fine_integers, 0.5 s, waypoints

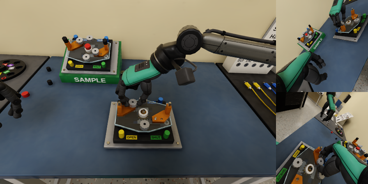R 442 -100 78, 1 3 -100, 32 95 3, 22, tips 15 29 124, 24 66 125, 6 66 125, -10 40 66, -21 39 60. L 428 205 109, 0 0 -100, -77 64 0, 21, tips 15 -28 125, 24 -65 126, 6 -64 126, -10 -40 66, -22 -39 60. Base. Head -16 32. Camera 176 -24 379, 69 -23 -69, -26 -96 6
44196,-9973,7815,5048,30923,454,2239,1507,2866,12413,2393,6598,12537,627,6613,12484,-970,4006,6595,-2135,3922,5966,42810,20482,10915,13343,-28414,-50,2118,1462,-2835,12455,2405,-6459,12572,621,-6448,12559,-1011,-3999,6620,-2156,-3882,5964,0,0,0,-2728,5575

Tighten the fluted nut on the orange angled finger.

44126,-9921,7831,15352,27246,349,354,1864,5724,11229,2166,5097,12007,536,5294,11846,-964,3999,6045,-2081,3922,5524,42808,20469,10920,13344,-28416,-53,2138,1466,-2781,12451,2403,-6463,12570,620,-6451,12556,-1019,-4022,6559,-2132,-3880,5970,0,1,0,-2755,5563
